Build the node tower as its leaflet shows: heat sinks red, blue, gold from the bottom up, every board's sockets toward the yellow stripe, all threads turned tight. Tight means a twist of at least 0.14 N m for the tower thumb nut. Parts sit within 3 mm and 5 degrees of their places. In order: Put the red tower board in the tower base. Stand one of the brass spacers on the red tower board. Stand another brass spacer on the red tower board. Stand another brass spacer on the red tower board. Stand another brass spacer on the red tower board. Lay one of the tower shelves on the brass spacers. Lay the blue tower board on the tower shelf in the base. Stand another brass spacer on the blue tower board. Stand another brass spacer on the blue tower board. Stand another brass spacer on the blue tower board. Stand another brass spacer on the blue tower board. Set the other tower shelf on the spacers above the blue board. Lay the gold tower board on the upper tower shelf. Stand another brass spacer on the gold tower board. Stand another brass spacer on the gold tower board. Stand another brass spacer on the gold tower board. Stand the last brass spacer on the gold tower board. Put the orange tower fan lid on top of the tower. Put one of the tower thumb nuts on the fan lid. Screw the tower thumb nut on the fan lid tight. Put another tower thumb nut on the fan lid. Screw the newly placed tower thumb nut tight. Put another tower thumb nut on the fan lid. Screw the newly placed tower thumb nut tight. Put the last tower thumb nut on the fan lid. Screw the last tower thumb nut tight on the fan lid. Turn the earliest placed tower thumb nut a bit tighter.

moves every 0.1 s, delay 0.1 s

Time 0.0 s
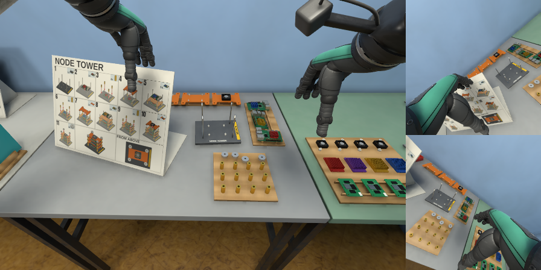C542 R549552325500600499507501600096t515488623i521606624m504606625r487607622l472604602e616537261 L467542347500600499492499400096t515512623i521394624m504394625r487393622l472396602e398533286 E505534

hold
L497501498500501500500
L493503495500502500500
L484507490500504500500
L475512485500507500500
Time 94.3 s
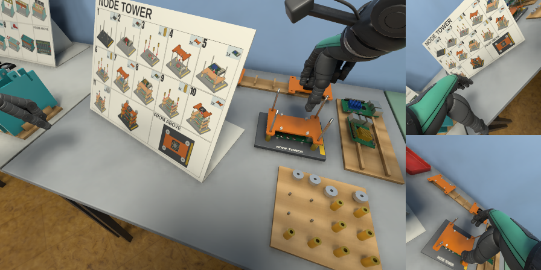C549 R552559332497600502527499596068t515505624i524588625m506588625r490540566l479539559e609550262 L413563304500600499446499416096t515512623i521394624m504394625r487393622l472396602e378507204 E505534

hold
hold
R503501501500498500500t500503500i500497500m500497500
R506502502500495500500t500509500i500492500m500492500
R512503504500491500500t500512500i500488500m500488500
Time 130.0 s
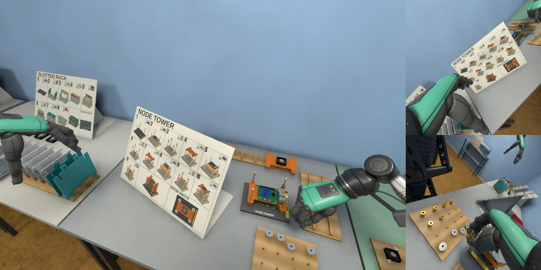C537 R567623322493600499400493499003t516538624i524555625m506555626r490542558l479541552e610581243 L415573326500600500445500416096t515512623i521394624m504394625r487393622l472396602e373520227 E505534

R492473539501497500500
R493476536501497500500
R495485527500497499500
R497498515
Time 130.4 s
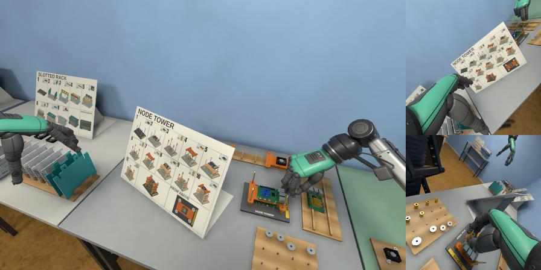C537 R564612338493600499400493494003t516538624i524555625m506555626r490542558l479541552e602578261 L415573326500600500445500416096t515512623i521394624m504394625r487393622l472396602e373520227 E505534

R499505505501500500500
hold
R501501499
hold
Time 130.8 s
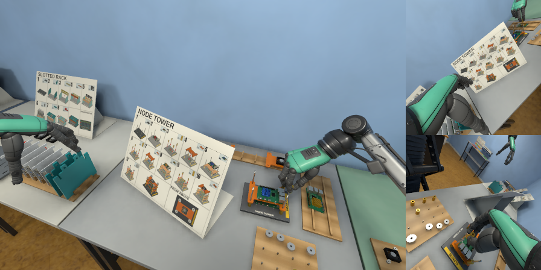C536 R564613341493600500400493493003t516538624i524555625m506555626r490542558l479541552e600577265 L415573326500600500445500416096t515512623i521394624m504394625r487393622l472396602e373520227 E505534

hold
hold
R500503500
R500506501
R500507501
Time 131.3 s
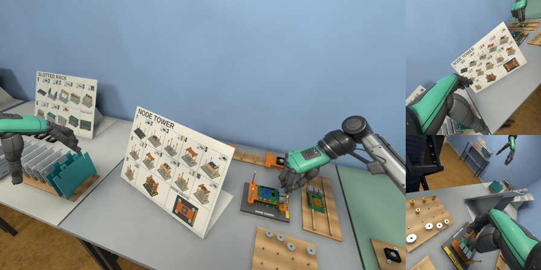C537 R564614341493600500400493494003t516538624i524555625m506555626r490542558l479541552e600577265 L415573326500600500445500416096t515512623i521394624m504394625r487393622l472396602e374520227 E505534

R500506501
R500504500t501507498m499495498r500501500
hold
hold
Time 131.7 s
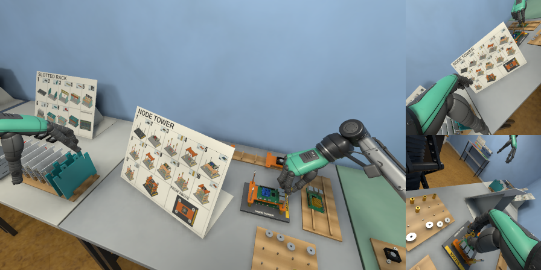C537 R564616341493600500400493494003t516538624i524555625m506555626r490542558l479541552e599578265 L415573326500600500445500416096t515512623i521394624m504394625r487393622l472396602e373520227 E505534

hold
R500499499501500500500
R500499499502500501500
R501499499504500502500
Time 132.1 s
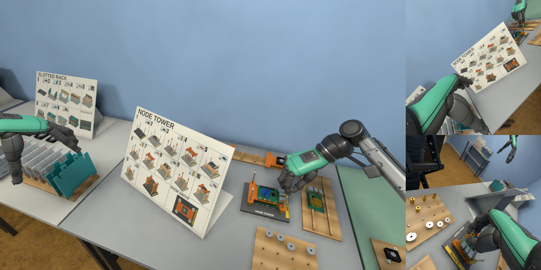C537 R564616341493600500400493494002t516537624i524555625m506554625r490542558l479541552e599578265 L415573326500600500445500416096t515512623i521394624m504394625r487393622l472396602e373520227 E505534

R502499499505500502500
R502500499504500501500
R500501499502500501500
hold
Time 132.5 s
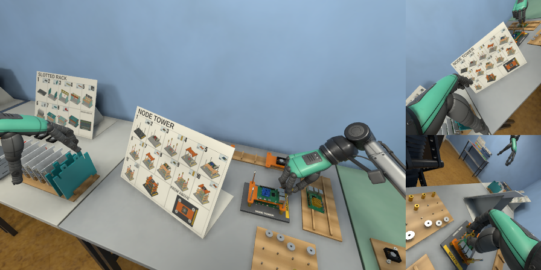C536 R564616341491599506401491493002t516537624i524555625m506554625r490542558l479541552e601579262 L415573326500600500445500416096t515512623i521394624m504394625r487393622l472396602e373520227 E505534

hold
hold
R500502500
R500505499t499508498m500497498
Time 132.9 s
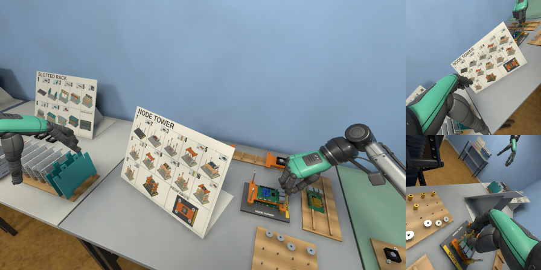C537 R564616341490599506401491493002t516537624i524555625m506554625r490542558l479541552e601579261 L415573326500600500445500416096t515512623i521394624m504394625r487393622l472396602e373520227 E505534

R500506499
R500506500
hold
R500501500
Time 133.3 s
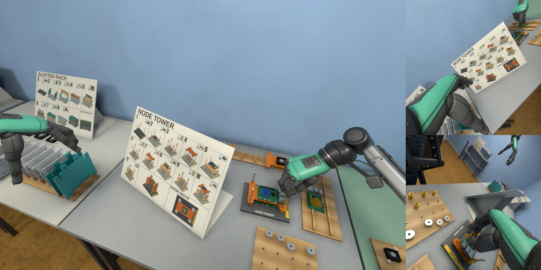C537 R564619341490599506401491493003t515538625i524555625m506555625r490542558l479541552e600580261 L415573326500600500445500416096t515512623i521394624m504394625r487393622l472396602e373520227 E505534

hold
hold
R500504500
R500509500
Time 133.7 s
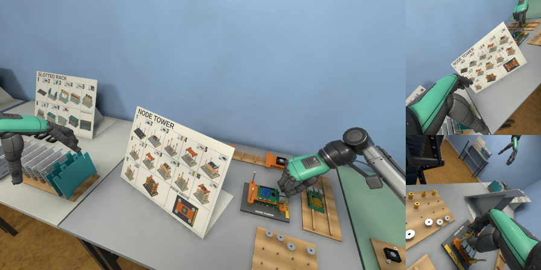C537 R564619341490599506401491493003t515538625i524555625m506555625r490542558l479541552e600580261 L415573326500600500445500416096t515512623i521394624m504394625r487393622l472396602e373520227 E505534

R500517500
R500523499
R500523500
R500520500
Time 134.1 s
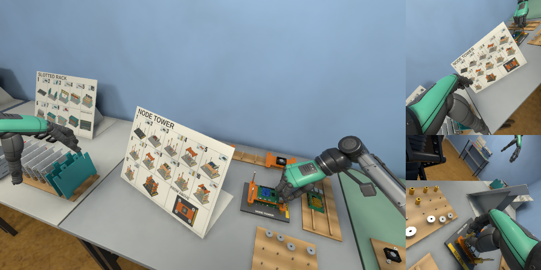C537 R564627341490599506401491493002t515538625i524555625m506555625r490542558l479541552e599581261 L415573326500600500445500416096t515512623i521394624m504394625r487393622l472396602e373520227 E505534

R500514500
R500509500
R500504500
hold
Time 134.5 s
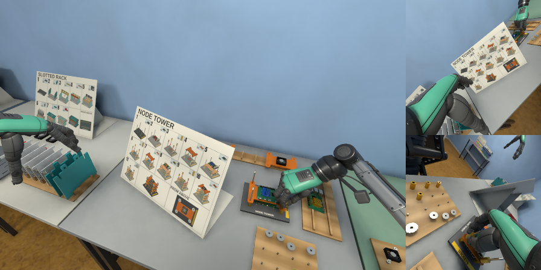C537 R564632341490599506401491493002t515538625i524555625m506555625r490542558l479541552e597583261 L415573326500600500445500416096t515512623i521394624m504394625r487393622l472396602e373520227 E505534

hold
Rt501506498i499497499m500497499
Rt500502500i500499500m500499500
Rt500499500i500501500m500501500
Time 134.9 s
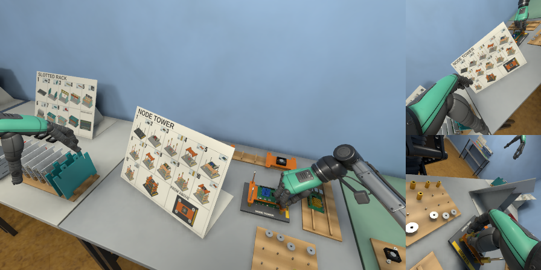C537 R564633341490599506401491493003t515538625i524555625m506555625r490542558l479541552e597583261 L415573326500600500445500416096t515512623i521394624m504394625r487393622l472396602e373520227 E505534

Rt500499500i500501500m500501500
Rt500498500i500502500m500502500
Rt500498500i500503500m500503500
Rt500495500i500506500m500506500r500499501l500500501
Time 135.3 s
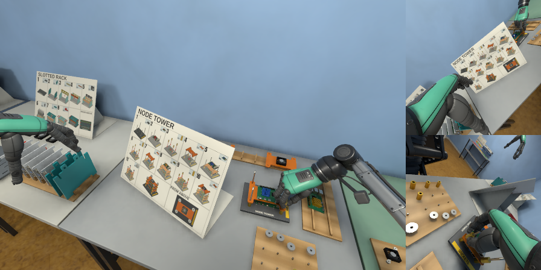C537 R564633341490599507401491493007t515535625i524557625m506557626r490542558l479541552e597583261 L415573326500600500445500416096t515512623i521394624m504394625r487393622l472396602e373520227 E505534

Rt500492500i500508500m500508500r500500503
Rr500500504l500498505
Rr500500504
Ri499501500r500500503l500500503
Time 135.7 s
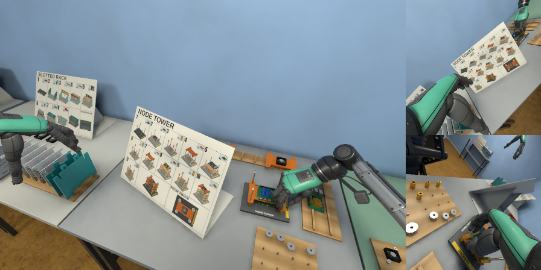C537 R564633341490599507401491493022t515528625i524565625m506565626r490542561l478540555e597583261 L415573326500600500445500416096t515512623i521394624m504394625r487393622l472396602e373520227 E505534

Rm501500500l500500502
Rr500500502
Rl501499502
Rr500499501
Rt500501500r500499501
R500499500l500500501
R500494500r500499501
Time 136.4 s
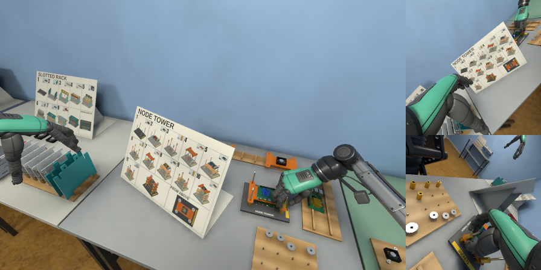C537 R564633341490599507401491493023t515527625i523566625m507566626r490541565l479539559e597583261 L415573326500600500445500416096t515512623i521394624m504394625r487393622l472396602e373520227 E505534

R500487500
R500477500
R500469499
R496469494500503500500
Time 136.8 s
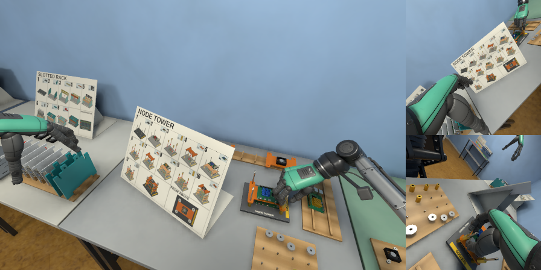C537 R564627341490599507401491493023t515528625i523566625m507566626r490540566l479539560e599582261 L415573326500600500445500416096t515512623i521394624m504394625r487393622l472396602e373520227 E505534

R492476488500507500500e514498484
R488491480499512500500
R484504473499516501500
R482511470499518501500
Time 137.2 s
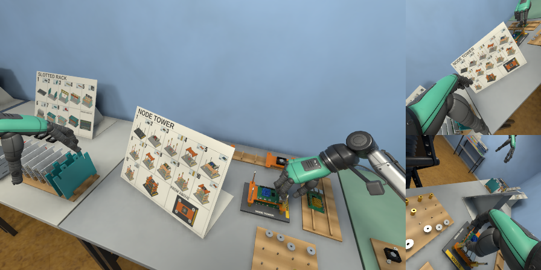C537 R561618336491599507400491503023t515528625i523566625m507566626r490540566l479539560e604581254 L415573326500600500445500416096t515512623i521394624m504394625r487393622l472396602e374520227 E505534

R482511470499519501500
R482511470498518501500
R481511470498518501500
R481511470499518500500
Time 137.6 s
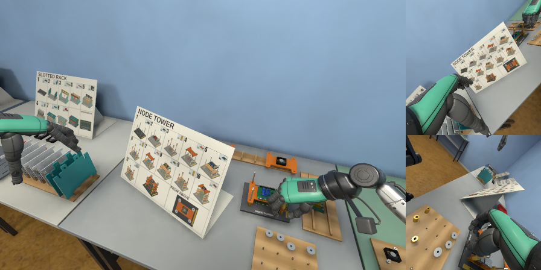C536 R553622323492599507405490530023t515528625i523566625m507566626r490540566l479539560e609584237 L415573326500600500445500416096t515512623i521394624m504394625r487393622l472396602e373520228 E505534

R481511470499518500500
R481511470498518500500
R481511471498518500500
R481511471498518500500
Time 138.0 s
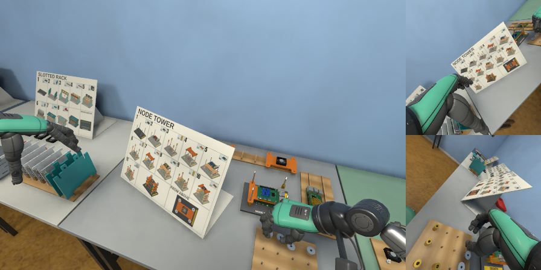C536 R545627310494600507417491555023t515528625i523566625m507566626r490540566l479539560e611583223 L415573326500600500445500416096t515512623i521394624m504394625r487393622l472396602e373520227 E505534

R482511471499518500500
R484512473499516500500e481513467
R486512477499514500500
R492513486499509500500
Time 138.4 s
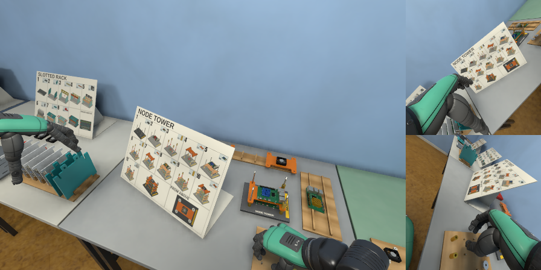C537 R537632298495600506433492574023t515528625i523566625m507566626r490540566l479539560e606587209 L415573326500600500445500416096t515512623i521394624m504394625r487393622l472396602e373520227 E505534

R497513495
R500509500
R500503500
hold
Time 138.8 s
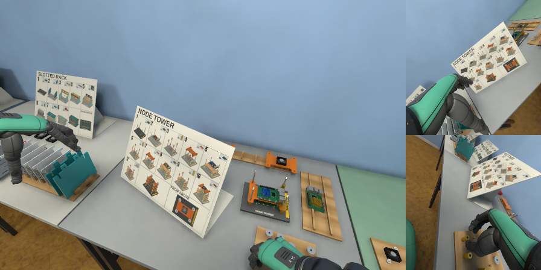C537 R535636294496600506440493579023t515528625i523566625m507566626r490540566l479539560e602589204 L415573326500600500445500416096t515512623i521394624m504394625r487393622l472396602e374520227 E505534

hold
R501506499499500500500
R502511498499500501500
R501513498
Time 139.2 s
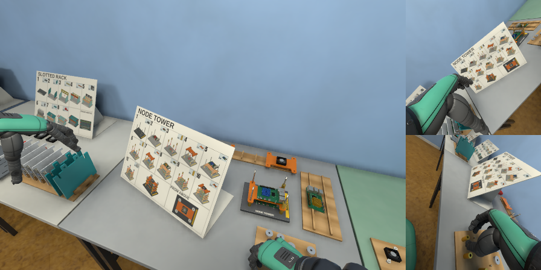C537 R535637294496600505439493579023t515528625i523566625m507566626r490540566l479539560e602589204 L415573326500600500445500416096t515512623i521394624m504394625r487393622l472396602e374520227 E505534

R500512499
R500508500
hold
hold
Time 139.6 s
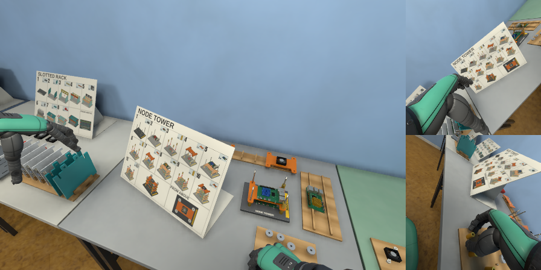C537 R535642293495600505440493579023t515528625i523566625m507566626r490540566l479539560e601589203 L415573326500600500445500416096t515512623i521394624m504394625r487393622l472396602e373520227 E505534

hold
Rt500507500i500495500m500494500
hold
Rt500507499i500495500m500494499
Rt500506499i500495500m500494499
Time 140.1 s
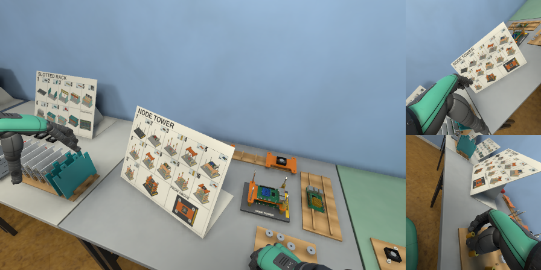C537 R536642293495600505440493579012t515534625i523561625m507561626r490540566l479539560e601589203 L415573326500600500445500416096t515512623i521394624m504394625r487393622l472396602e373520227 E505534

Rt500505500i500495500m500494500
Ri500495500
Rt500499500i500496500m500501500
R500500500t500505498i500498499m499498498l500500499
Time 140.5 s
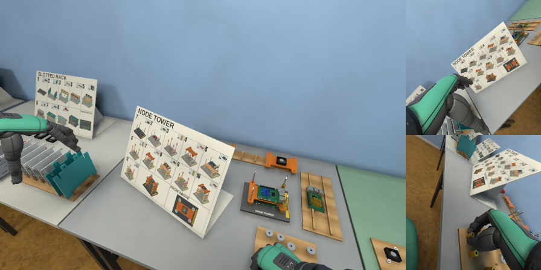C537 R536642293495600505440493579005t515537625i524557626m507556626r490540566l479539560e601589203 L415573326500600500445500416096t515512623i521394624m504394625r487393622l472396602e374520227 E505534

Rt501509496i499497498m499496497r500500497l501500497
Rt501506498i499499499m500496499
Ri499497499r500500497l501500497
Rr500500497l500501498
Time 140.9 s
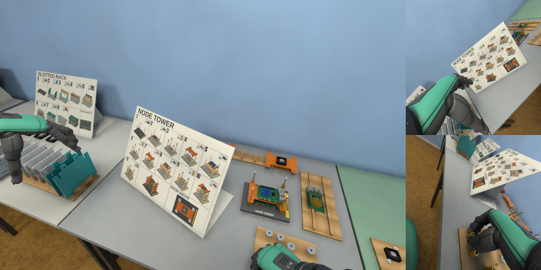C537 R536642293495600505440493579004t515538624i524557626m506556625r490540563l479539557e601589203 L415573326500600500445500416096t515512623i521394624m504394625r487393622l472396602e373520227 E505534

Rt500505499
hold
Rr500501499l500501499
hold
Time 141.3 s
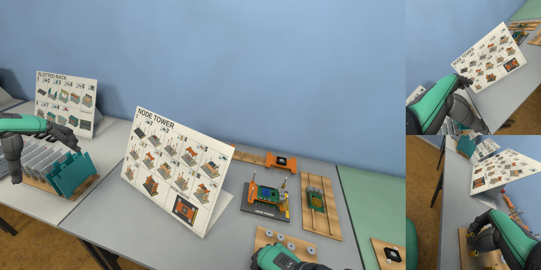C537 R536642293495600505440493579004t515537625i524556625m507556626r490540561l479540555e601589203 L415573326500600500445500416096t515512623i521394624m504394625r487393622l472396602e373520227 E505534

R500496500
R500490500
R500483504500502500500
R501476513500506500500
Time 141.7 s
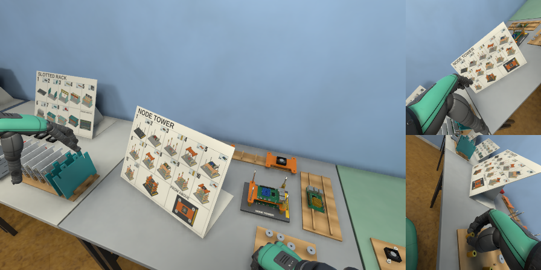C537 R536639293495600505440493580004t515537625i524556625m507556626r490541560l479541554e601589203 L415573326500600500445500416096t515512623i521394624m504394625r487393622l472396602e373520227 E505534

R501474523500511500500
R502478532500516500500
R502481538500519500500
R502482539500519500500
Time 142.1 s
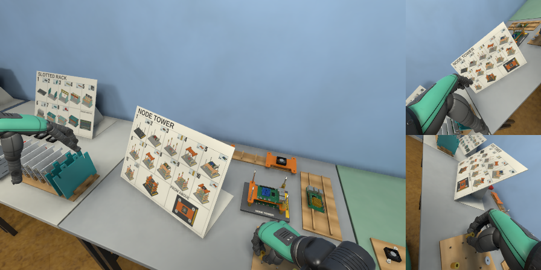C537 R536630305496600506455493589004t515537625i524556625m507556626r490541560l479541554e596594209 L415573326500600500445500416096t515512623i521394624m504394625r487393622l472396602e373520227 E505534

R501482539500519499500t499506498r499501499
R502482539500519499500t499507498m499496498l500500499
R502482539500519499500m499497498
R502482538501519499500t500505498i500498499
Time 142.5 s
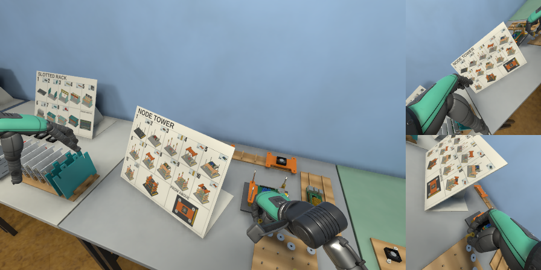C537 R537622322498600506482494598003t515538624i524556625m506556626r490542560l478541554e584603223 L415573326500600500445500416096t515512623i521394624m504394625r487393622l472396602e373520227 E505534

R502482538501519500500t500506498i500497499
R502482538501519500500t500507498m500496499r500500499
R501483537500518499500e480495541
R501484535500517499500i499497499l501500499e492488542
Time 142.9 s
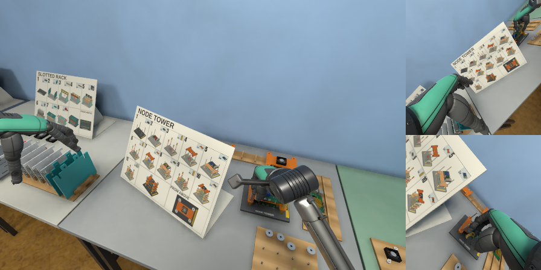C537 R538615338500600506510494599003t515538624i524556625m506556626r490542559l478541554e572605240 L415573326500600500445500416096t515512623i521394624m504394625r487393622l472396602e374520227 E505534

R502491527501513499500m500496498r500501499e501488531
R502501515501508500500t500506498e502494514
R501506505t500505498i499498499m500497498
Rr500500501l500500501
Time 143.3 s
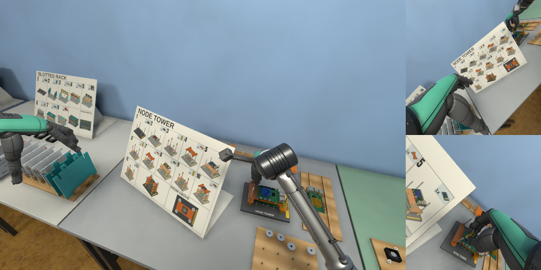C537 R539613348502600506526494596003t515538624i524556625m506556625r490542558l479541553e570601253 L415573326500600500445500416096t515512623i521394624m504394625r487393622l472396602e373520227 E505534

Rr500499501
R500500500m500497499
hold
R500501500
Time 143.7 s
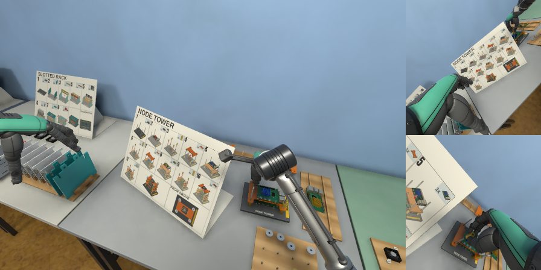C537 R538613348502600507526493596004t515538624i524557625m506556625r490542559l478541554e570601253 L415573326500600500445500416096t515512623i521394624m504394625r487393622l472396602e374520227 E505534

R500503500
R500506499
R500506499
R500505500
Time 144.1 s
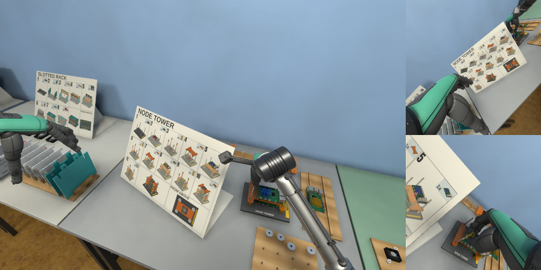C537 R538615348502600506526493596004t515538624i524557625m506556625r490542559l478541554e570601253 L415573326500600500445500416096t515512623i521394624m504394625r487393622l472396602e374520227 E505534

hold
R500500500
hold
hold
R499498500501500498500
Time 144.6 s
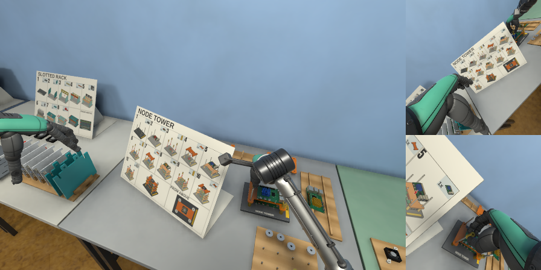C537 R538616348502600506526493596004t515538624i524557625m506556625r490542559l478541554e570602252 L415573326500600500445500416096t515512623i521394624m504394625r487393622l472396602e374520227 E505534

R499498500501500495500
R499498499501501495500
R498500499501500496500
R499500500501500497500
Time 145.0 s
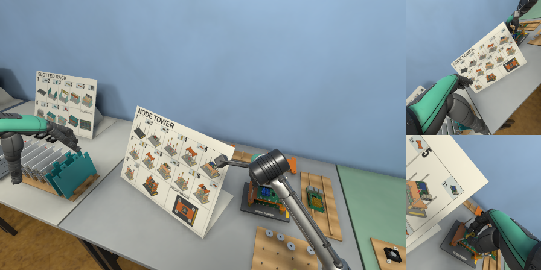C537 R538615348507599508526490596004t515538624i524557625m506556625r490542559l478541554e570601253 L415573326500600500445500416096t515512623i521394624m504394625r487393622l472396602e374520227 E505534

R500500500
hold
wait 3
R500500499
hold
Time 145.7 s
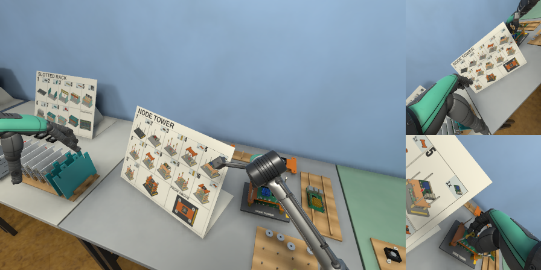C537 R538615348509599509526489596004t515538624i524557625m506556625r490542559l478541554e570601253 L415573326500600500445500416096t515512623i521394624m504394625r487393622l472396602e374520227 E505534

hold
R500500500
hold
R500501500
R500503500
R501505501
R501506501
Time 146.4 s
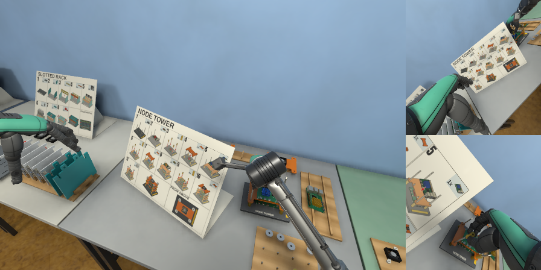C537 R538616348509599508526489596004t515538624i524557625m506556625r490542559l478541554e570602252 L415573326500600500445500416096t515512623i521394624m504394625r487393622l472396602e374520227 E505534

R500506500
R500504500
hold
hold
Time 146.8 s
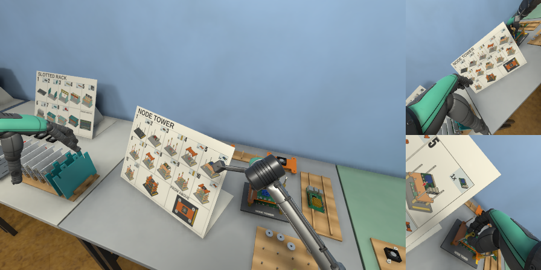C537 R538619348509599508526489596004t515538624i524557625m506556626r490542559l478541554e570602252 L415573326500600500445500416096t515512623i521394624m504394625r487393622l472396602e374520227 E505534

hold
R500505500
R500511500
R501518500
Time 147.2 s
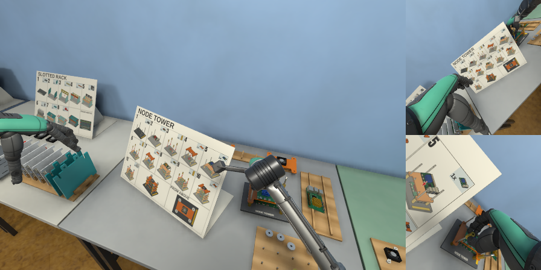C537 R538619348509599509526489596004t515538624i524557625m506556626r490542559l478541554e570602251 L415573326500600500445500416096t515512623i521394624m504394625r487393622l472396602e374520227 E505534

R501523500
R501525500
R501523500
R501517500
